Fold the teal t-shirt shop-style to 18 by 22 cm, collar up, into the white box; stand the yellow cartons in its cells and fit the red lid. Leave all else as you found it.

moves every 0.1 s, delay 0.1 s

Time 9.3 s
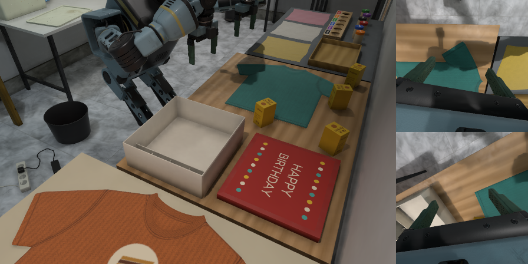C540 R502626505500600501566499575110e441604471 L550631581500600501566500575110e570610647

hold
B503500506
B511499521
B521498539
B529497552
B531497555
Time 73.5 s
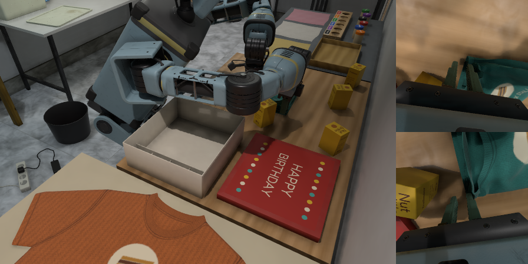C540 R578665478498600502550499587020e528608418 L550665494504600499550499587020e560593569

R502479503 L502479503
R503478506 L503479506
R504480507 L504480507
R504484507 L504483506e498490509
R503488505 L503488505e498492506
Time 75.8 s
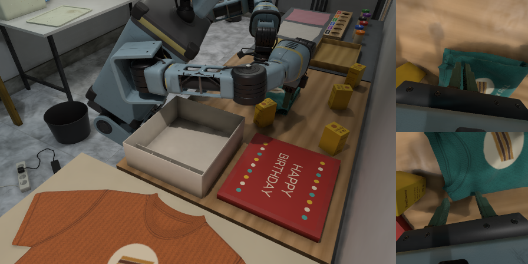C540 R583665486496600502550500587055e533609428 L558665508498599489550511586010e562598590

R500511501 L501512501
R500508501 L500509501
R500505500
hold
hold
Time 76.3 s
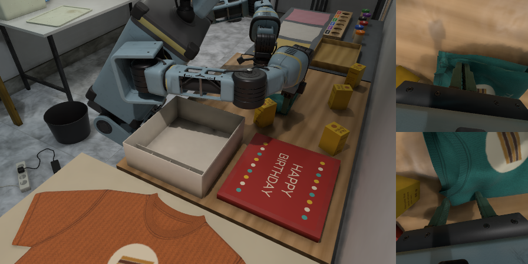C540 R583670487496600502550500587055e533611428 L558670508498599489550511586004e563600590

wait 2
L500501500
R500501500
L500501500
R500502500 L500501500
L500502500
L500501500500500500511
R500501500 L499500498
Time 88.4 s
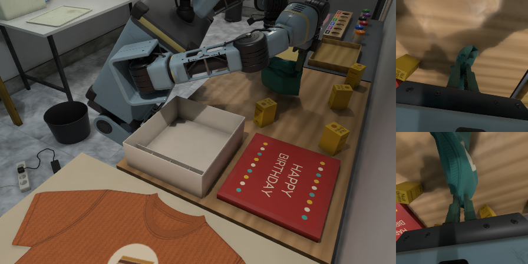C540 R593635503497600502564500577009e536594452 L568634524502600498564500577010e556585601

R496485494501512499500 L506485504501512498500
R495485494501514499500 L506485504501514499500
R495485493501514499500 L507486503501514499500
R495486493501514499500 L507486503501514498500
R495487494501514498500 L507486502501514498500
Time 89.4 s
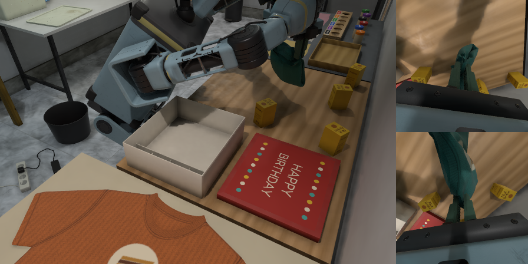C540 R587619496505600506592493537009e530585440 L575619526506600499593494537009e554581600

R488487486500515499500 L504486491501515497500
R488487485500515499500 L504487489500515498500
R487486484501515498500 L503487488500515498500
R486487485500515498500 L503487487500515498500
R486488485500514498500 L502487486500514498500
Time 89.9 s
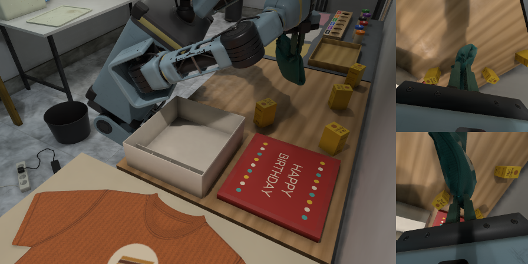C540 R581612488510599505599490510009e525580430 L577612521510599498599490510009e555579593

R487488486500513499500 L502488486500513498500
R488489487500512499500 L502489487500512498500
R489490488500511499500 L502490488500512498500
R491492490500510499500 L501492489500510498500
R493494491500508499500 L500494490500508499500
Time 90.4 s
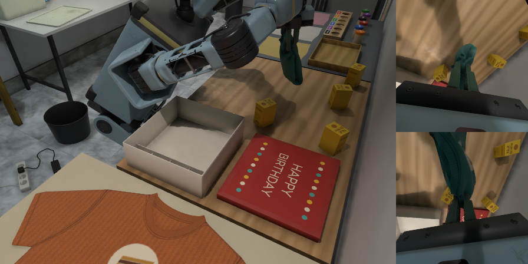C540 R574606481513599503598487488009e519577424 L578606513512599495598487488009e554577586

R495496494499506499500 L500496493500505499500
R496497496500504500500 L501497496500503499500
R498498499500502500500
L500500499500501500500
hold
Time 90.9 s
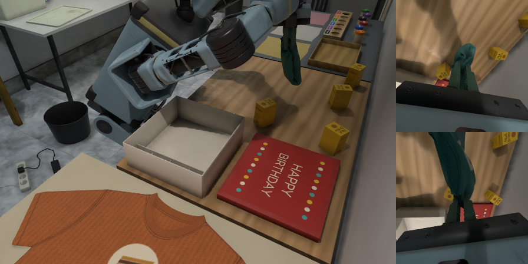C540 R572604479514599501597486481009e517576422 L578604511513599494597486481009e554577584

hold
hold
hold
hold
hold
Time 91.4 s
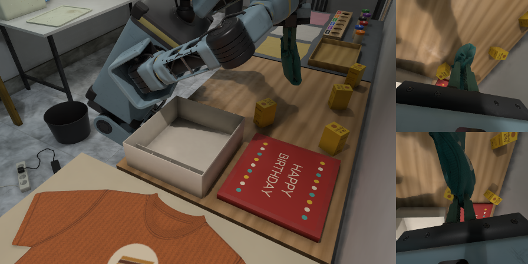C540 R572604479514599501597486481009e517576422 L578604511513599494597486481009e554577584

hold
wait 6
B500499499
B497496496
R500500499 L500500500500501500500 B494491491
L498499499 B490485485
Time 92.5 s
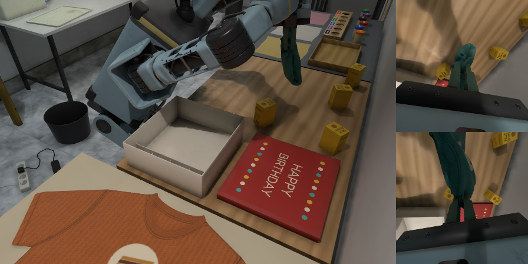C540 R571604477514599501597486480009e515576420 L578604509513599494597486480009e553577581

B486479480
B482475476
B480471472
B478468469
B477466467
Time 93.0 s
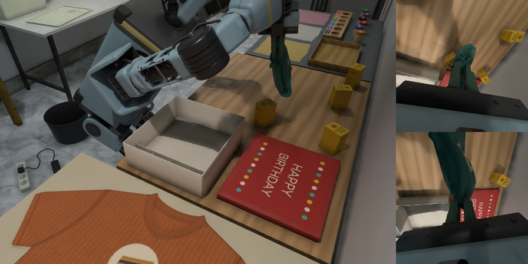C540 R555604456514599500595486472009e492576402 L564604487512599493595486471009e546577559

B476465465
B475465465
B476466466
B477467468
B479469469
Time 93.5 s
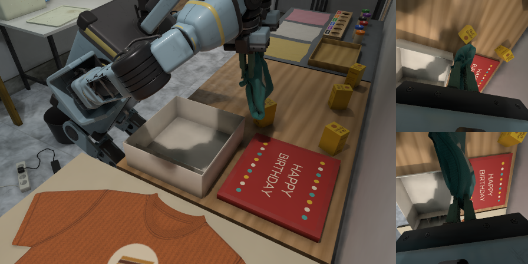C540 R527604427514599498590486460009e458576382 L540604456511599492590486459009e532577531

B481473472
B484477476
B487481482
B490485487
B494491492
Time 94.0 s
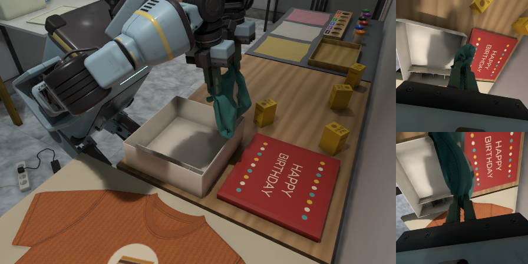C540 R506604409514599497586486452009e436576372 L522604437510599491586486451009e521577514

hold
hold
hold
hold
hold
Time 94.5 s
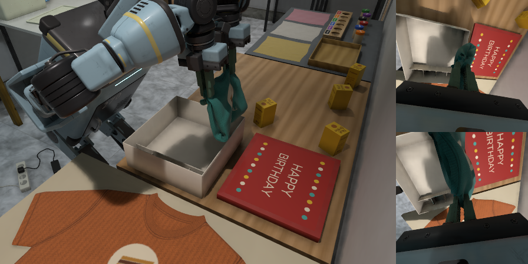C540 R504604408514599496586486451009e434576371 L520604436510599490586486451009e521577513

hold
hold
hold
hold
hold
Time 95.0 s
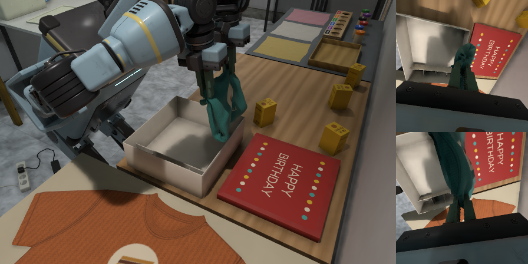C540 R504604407514599496586486451009e434576371 L520604436510599490586486451009e520577513

hold
hold
hold
hold
hold
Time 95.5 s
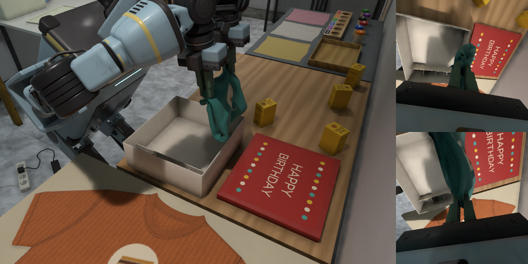C540 R504604407514599496586486451009e434576371 L520604436510599490586486451009e520577513

hold
hold
hold
hold
hold
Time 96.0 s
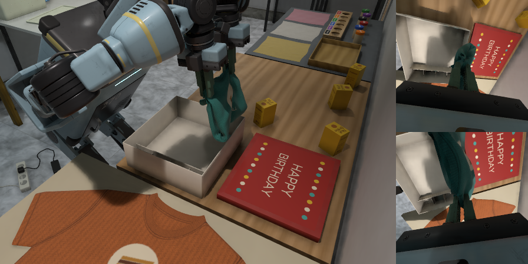C540 R504604407514599496586486451009e434576371 L520604436510599490586486451009e520577513

hold
hold
hold
hold
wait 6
R497502502 L497503502
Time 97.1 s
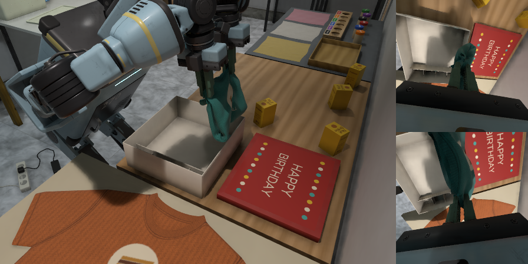C540 R504604407514599496586486451009e434576371 L520604436510599490586486451009e520577513

R493506504 L494506504500500500500
R490510506 L490510507
R488513507500500500500 L488513508
R489515507 L489515507500499500500
R492516505 L491516506
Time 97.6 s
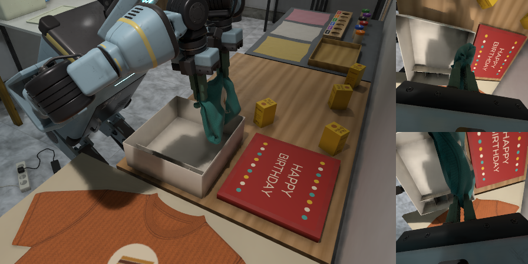C540 R499610411514599496586486451009e432578368 L515610439511599490586486452009e523579516

R496517503500500501500 L495517504
R499518501 L498518502
R500519500 L500520501
R500521500 L500521500e504507503
R500523501 L500522500
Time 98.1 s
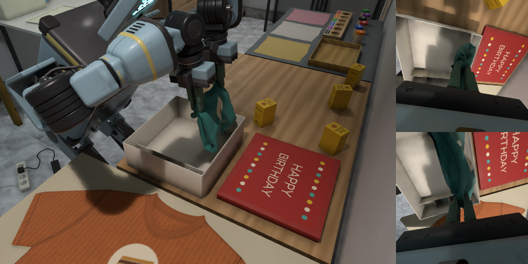C540 R498620412513599496586486452009e432582365 L513620440510599490587486452009e526584518

R499523500 L500523501
R500523500e499508495 L500524501
R500524500e498507495 L500523500
R500522500 L500522500
R499521501 L499521501
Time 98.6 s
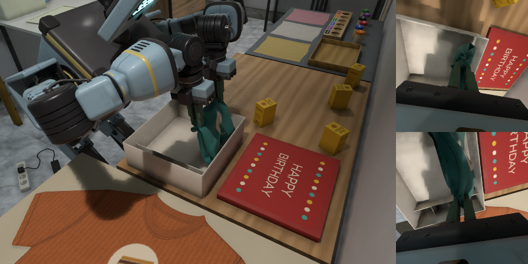C540 R498633412513599496586486452009e432587363 L513633440511599490586486452009e528590519

R495520503 L496521503
R492520505 L492520505
R488519506 L488519507
R486519508 L486518509e502504504
R485518509 L485519509e502505503
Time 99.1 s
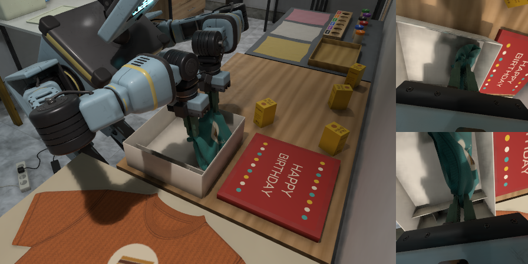C540 R493644415514599496586486452009e432592361 L508644443511599490586486452009e530594521

R485519509 L485519509e502507501
R485519508 L485519509e502508500
R485520508 L485520509e502505502
R485521508 L485521509501500501500e502507500
R485522509 L486522509501500502500
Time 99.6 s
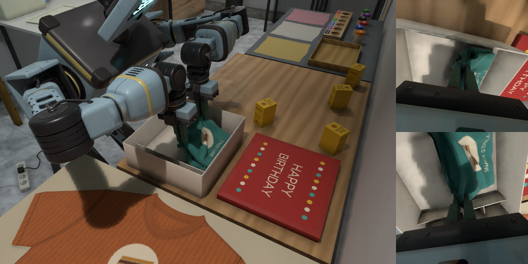C540 R484654419514599496587486452009e431595359 L500654448510599490587486452009e531598521

R487521508501501502500 L486521508502500502500
R489519507502500503500 L488519507502500502500
R491516505502500503500 L491516505502501503500
R493514504502501503500 L493514504502501504500
R495512503502501503500 L495512503502500503500
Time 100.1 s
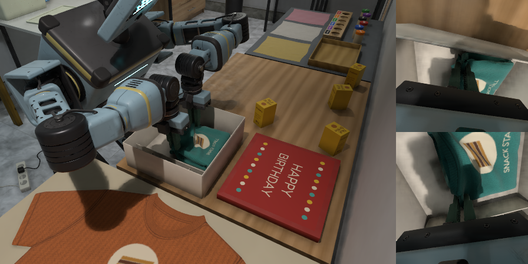C540 R479664423509600499587492451009e432601358 L494664451505600493587492451009e532604520

R496511502502500504500 L496511503502500503500
R497509501 L497509502501500503500
R498506501501500502500 L499506501501500502500
L499503501
hold
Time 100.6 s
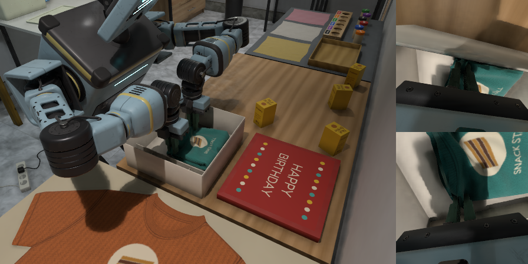C540 R477668424505600502587497451009e433603358 L493668452501600495588496452009e533607520

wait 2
R500501500500500500515 L500501501500500500515
R500501500500500500503 L500501501500500500503
R499501500500500500504 L499501501501501500506
R498500501 L498501501
R497501501500500500508 L497501501500500500508
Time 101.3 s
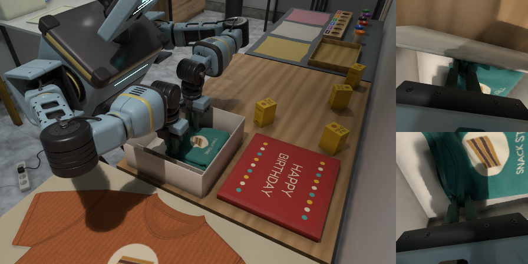C540 R477668424505600502587496452018e433604358 L493668452502600495587496451018e533607520

R497501502 L497501502
R497500502500501500506 L497500502500500500506
R497500502 L497500501
R497500501500500500506 L497500501500500500506
R497500501 L497500502
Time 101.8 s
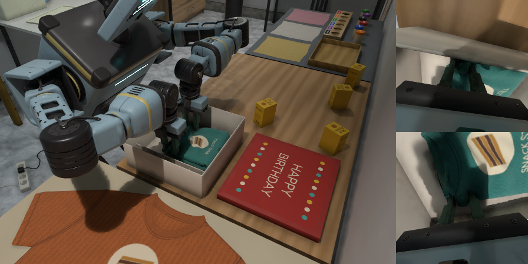C540 R475668425505600502587496451035e433604358 L491668453502600495587496451036e533607520

R497500502500500500506 L497500502500500501506
R497500502 L497500502
R497500502500500500506 L497501502500500500506
R497500502 L497501502
R497500501500500501506 L497500501500500500506
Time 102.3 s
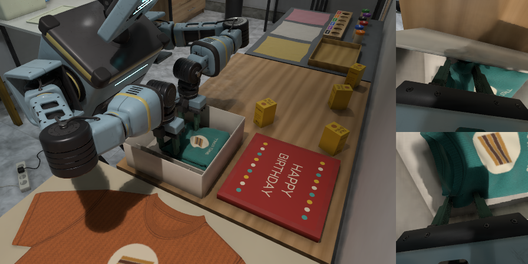C540 R473668426505600502587496451048e433603358 L489668454501600495587497452048e533607520

R497500501 L497500501
R498501502500500500506 L497500502500500500506
R497501502 L497500502
L498500501
R499499501
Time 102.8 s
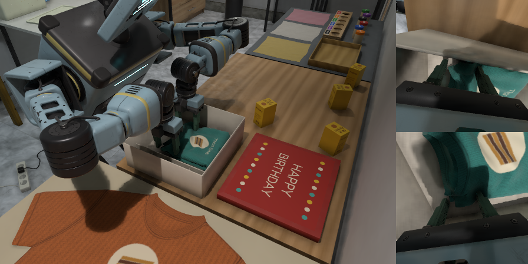C540 R472668426505600502587497451060e433604358 L488668455501600495587497452060e533607520

hold
R500500500
hold
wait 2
R500494500 L500495501501500500500
R499488500499499501500 L500489501502500500497
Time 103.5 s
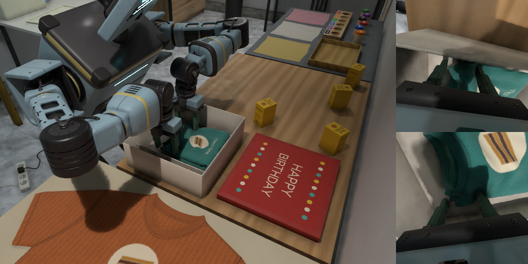C540 R472668426504600502587497451060e433603358 L488668455501600495587497452060e532606520

R500486499499499502500 L500486501
R501487499499500502489 L501487500502500501491
R503492498500500501500 L504491498
R506497496501500501486 L507497496501500501492
R507499495 L508499496
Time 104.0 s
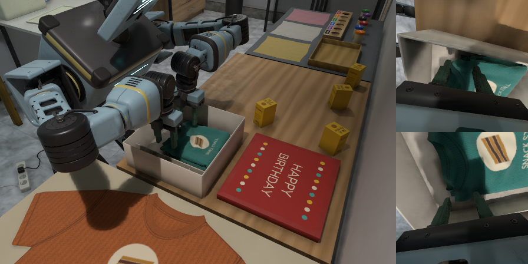C540 R473662426502600501588498452042e433601358 L489662455500600498587499451042e532604519

R507500496500500501500 L507500496500500501500
R504504498 L504503497
R501508499 L501508499
R500512500 L500512500
R500514500 L500514500
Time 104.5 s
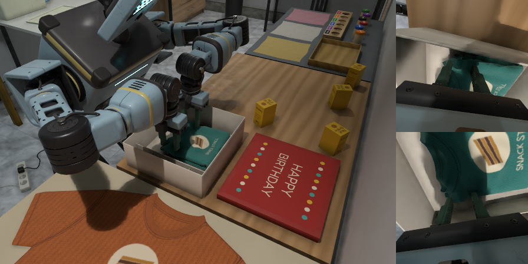C540 R475664424501600501588500452040e433603358 L491664453499600499587500451040e532606520

R501513500 L500513500
R500509500 L500510500
R500505500 L500505500
hold
hold
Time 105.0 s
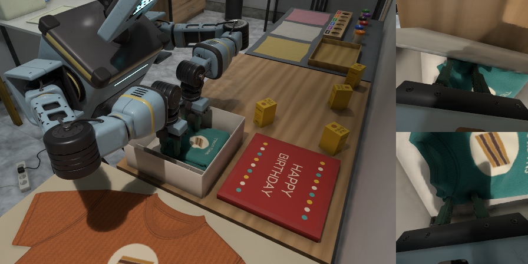C540 R475669424501600501588499452040e434605358 L491669453499600498587500451040e533609519

hold
L500501500
R500501500
R500502500 L500502500
hold
L500501500
hold
R500502500
L500502500
hold
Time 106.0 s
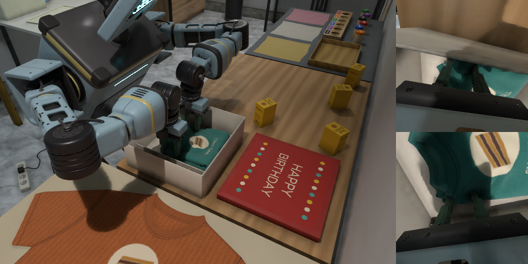C540 R475670424501600501588499452040e434605358 L491669453499600498587500451040e533609519

hold
hold
R500501499500500500504 L500501500501500500504
R499501500
R498502500500500501504 L499502501500500500504
R498502501 L498502501
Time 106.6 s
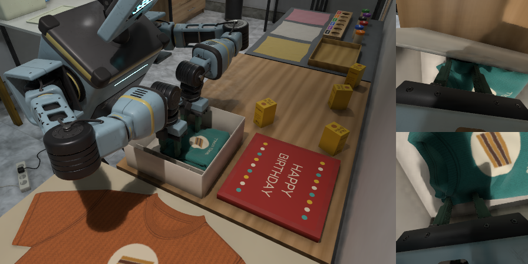C540 R475670424501600501588500452048e434605358 L491670453499600499587500451048e533609519

R498502501500500500504 L498501501500500500504
R498502501 L498501501
R498501501500500500505 L498501501500500501504
R498502501 L498502502
R498502501 L498502501500500500504
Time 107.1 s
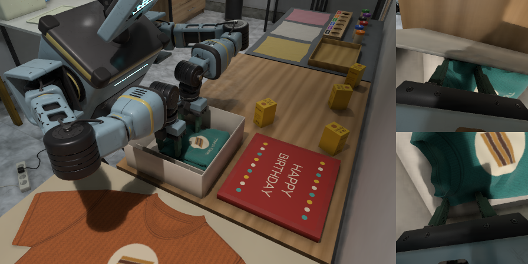C540 R474670425502600501588499452056e434605358 L490670454499600498587500451056e533609519

R498501501500500501504 L498501501
R498501501 L498501501
R498501500
R499502500 L499502501
hold
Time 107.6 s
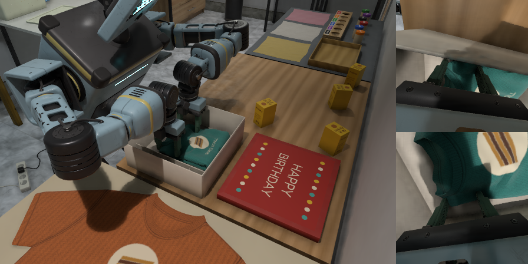C540 R473670425501600501588500452060e434605358 L489670454500600498587499451060e533609519

hold
L499502500501500501500
hold
hold
R499500500 L500500501
R499494500 L500494501
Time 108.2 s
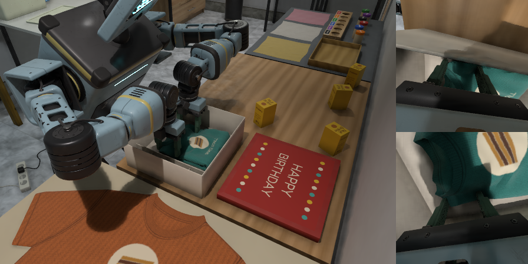C540 R473670425501600501588500452060e434605358 L489670454499600498587500451060e533609519

R499487500 L499487501501500500500
R499479500500500501500 L500479500
R500473500499500501500 L500473500501500500500
R502470498 L502470500
R504469497500500500503 L505469499501500500504
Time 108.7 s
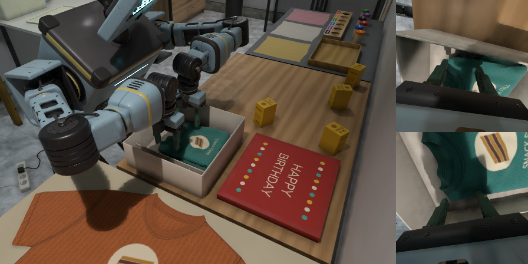C540 R473660425500600500588500452060e433600359 L489660454500600500587500451060e532603519

R506469493 L509469498
R509469490500501500506e494484501 L511469498500500500506e497483507
R511472489e495485502 L513472499
R511475489500501500503 L514475499500500500503
R513480486500503500500 L517480498500498500500
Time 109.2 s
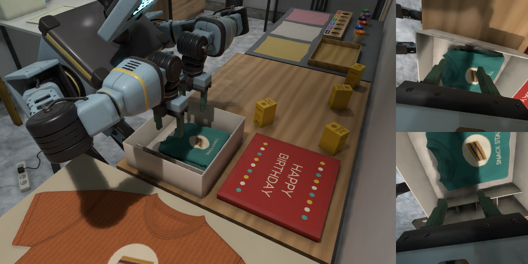C540 R477643421500600500587500451069e430592359 L495643454500600500587500452070e531595522

R514485483500504500505 L520485498500497500505
R517486479500506500500 L523486499500495500500
R518487478500507500504 L525487500500494500504
R518489478500508500500 L525489500500493500500
R516491479500507500500 L522491500500493500500
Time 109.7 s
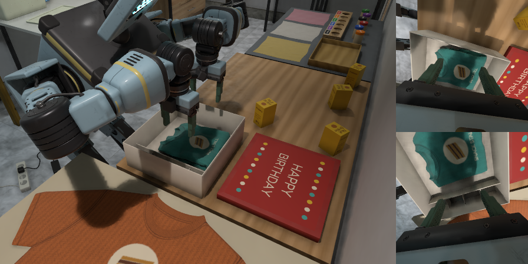C540 R486635410500600501581501442078e429591359 L507635453499600500591501459079e531593526

R512494484499506500500 L517494500500495500500
R509496490499504500500 L512496501500496499500
R505498495 L506498501
hold
hold
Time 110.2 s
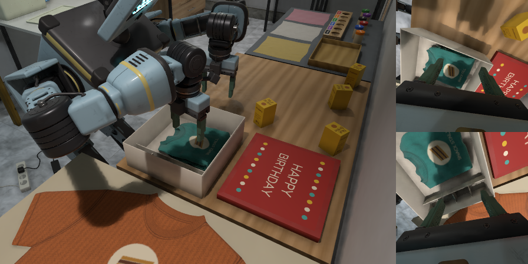C540 R491633404500600500577500436078e429591359 L514633454500600500594501466079e531593527

hold
B501502500
B502505500
B504509500
B506513500
B507517500
